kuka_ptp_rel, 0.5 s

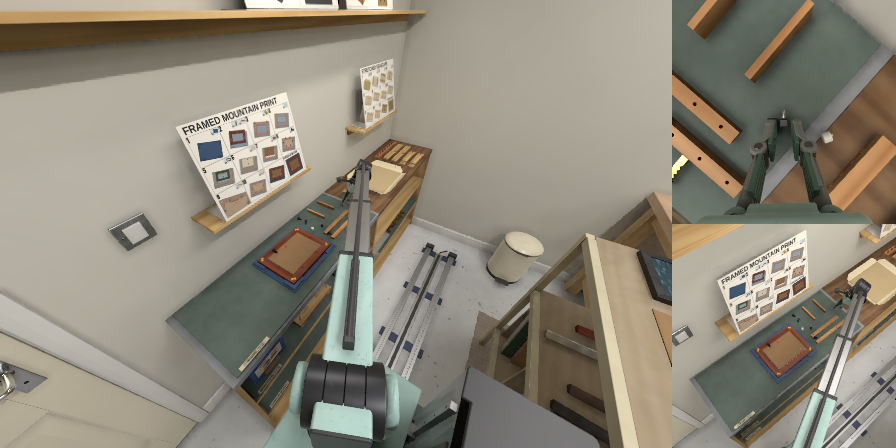R joints 64 84 273 273 23 -92 -108, 560 -835 29, 30 28 -91, 68 -73 0, 18. Torso joints 664. Base. Head -56 42. Camera 1 100 841, 41 -62 -67, -83 -55 0

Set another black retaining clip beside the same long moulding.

GRIP(0.1)
